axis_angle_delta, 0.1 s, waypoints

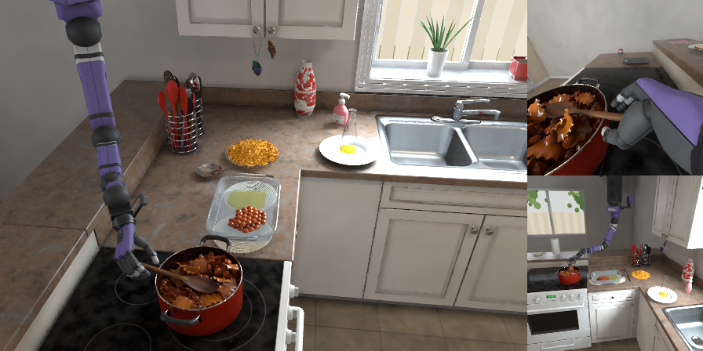R -296 -629 126, 24 -65 -72, -90 -42 9, 42, tips 15 19 122, 21 76 123, 4 76 123, -13 76 119, -28 78 107. Base. Camera -770 -1457 1032, 63 54 -55, 65 -76 0

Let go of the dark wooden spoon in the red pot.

position: 0.0 0.0 0.0; rotation: 0.47 0.77 0.43 0.8; gripper: 3.2; thumb: 0.0 0.5 0.0; index: 0.0 -0.4 0.0; middle: 0.0 -0.6 0.0; ring: 0.0 -0.5 0.0; little: 0.0 -1.0 0.1
base: 0.0 0.0 0.0
